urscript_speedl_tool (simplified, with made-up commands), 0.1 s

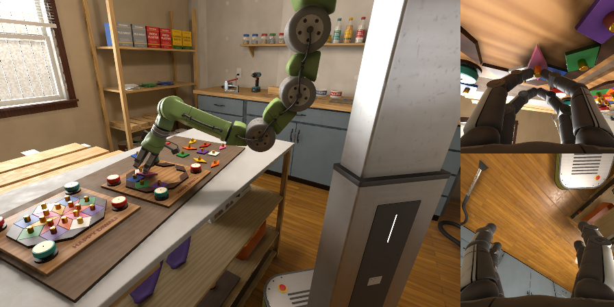R 773 294 1108, 0 100 0, -98 0 -20, 126, tips 18 -74 147, 18 74 147, -18 74 147, -18 -74 147. L -317 383 801, -50 87 2, -5 0 -100, 8, tips 19 12 146, 18 -12 146, -18 -5 147, -18 6 147. Base. Camera 442, 1 37 93, 100 -2 0

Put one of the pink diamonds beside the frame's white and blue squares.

right: speedl(in_tool([0.000, 0.000, 0.000, 0.00, 0.00, 0.00]), a=5)
right: rq_move(0)
right: set_thumb([0.000, 0.000, 0.000])
right: set_index([0.000, 0.000, 0.000])
right: set_middle([0.000, 0.000, 0.000])
right: set_ring([0.000, 0.000, 0.000])
left: speedl(in_tool([0.012, 0.006, 0.018, 0.00, 0.00, 0.00]), a=5)
left: rq_move(255)
left: set_thumb([0.000, 0.000, 0.000])
left: set_index([0.000, 0.000, 0.000])
left: set_middle([0.000, 0.000, 0.000])
left: set_ring([0.000, 0.000, 0.000])
set_base([0.000, 0.000, 0.00])
